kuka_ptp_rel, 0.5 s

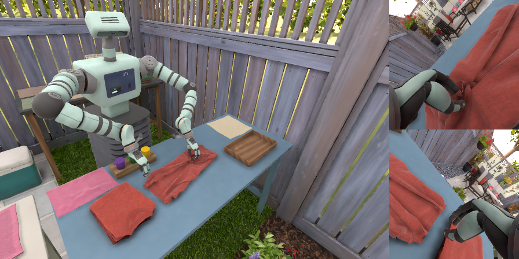R joints 88 60 -113 117 49 -66 129, 473 -203 123, 0 0 -100, 100 -9 0, 19, tips 13 24 105, 18 55 105, 3 55 105. L joints 60 41 -81 91 44 -65 97, 521 119 36, -1 0 -100, -100 9 1, 23, tips 13 -22 104, 18 -57 105, 3 -57 105. Torso joints 290. Base. Camera 1033 -602 775, -49 69 -53, 80 60 4

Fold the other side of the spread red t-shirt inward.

R: PTP_REL {A1 -0.04, A2 -0.03, A3 0.00, A4 -0.05, A5 -0.03, A6 0.03, A7 -0.01}
L: PTP_REL {A1 -0.41, A2 -0.55, A3 -0.11, A4 -0.84, A5 -0.67, A6 0.53, A7 -0.08}
L: GRIP(14.6)
L: SET_thumb({thumb_x 0.1, thumb_y -3.6, thumb_z 0.2})
L: SET_index({index_x 0.0, index_y 5.1, index_z 0.0})
L: SET_middle({middle_x 0.0, middle_y 5.1, middle_z 0.0})
